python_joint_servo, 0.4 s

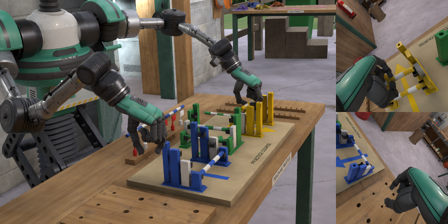R joints 56 11 -10 75 36 -90 -27, 640 -165 964, -1 0 -100, 77 64 -1, 12, tips 15 28 124, 15 66 125, 6 43 74, -10 40 66, -21 39 60. L joints 77 82 -84 105 55 -52 52, 522 419 893, 0 -1 -100, -96 -28 0, 1, tips 18 -35 106, 19 -57 107, 6 -45 63, -10 -42 56, -22 -41 51. Torso joints 257. Base. Camera 1338 -812 1345, -67 68 -30, 73 68 -6
right.servo_j([0.972, 0.193, -0.170, 1.301, 0.630, -1.572, -0.463])
right.gripper.move(0.012)
right.move_thumb(0.015, 0.028, 0.124)
right.move_index(0.015, 0.066, 0.125)
right.move_middle(0.006, 0.043, 0.074)
right.move_ring(-0.010, 0.040, 0.066)
right.move_little(-0.021, 0.039, 0.060)
left.servo_j([1.349, 1.424, -1.459, 1.824, 0.967, -0.908, 0.914])
left.gripper.move(0.001)
left.move_thumb(0.018, -0.035, 0.106)
left.move_index(0.019, -0.057, 0.107)
left.move_middle(0.006, -0.045, 0.063)
left.move_ring(-0.010, -0.042, 0.056)
left.move_little(-0.022, -0.041, 0.051)
torso.move(0.257)
base.move(0.000, 0.000, 0.000)

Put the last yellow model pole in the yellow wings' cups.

right.move_ring(-0.010, 0.040, 0.065)
left.servo_j([1.325, 1.408, -1.468, 1.810, 0.930, -0.888, 0.967])
left.gripper.move(0.000)
left.move_thumb(0.018, -0.039, 0.104)
left.move_index(0.020, -0.052, 0.105)
left.move_little(-0.021, -0.041, 0.051)
